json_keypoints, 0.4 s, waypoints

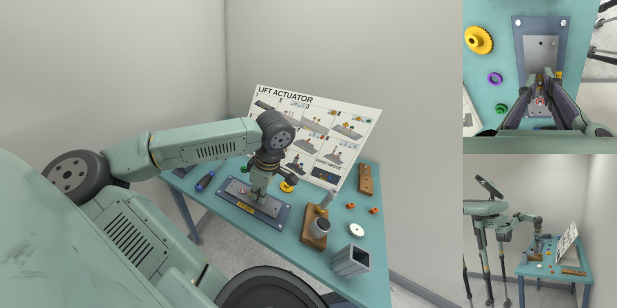R 506 117 53, 0 0 -100, -100 0 0, 11. Base. Camera 226 45 486, 62 40 -68, 54 -84 0
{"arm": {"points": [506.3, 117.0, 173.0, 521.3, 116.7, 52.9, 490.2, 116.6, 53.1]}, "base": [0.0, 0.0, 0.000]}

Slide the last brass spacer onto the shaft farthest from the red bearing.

{"arm": {"points": [506.2, 117.0, 163.1, 516.0, 116.7, 43.1, 495.7, 116.6, 43.2]}}
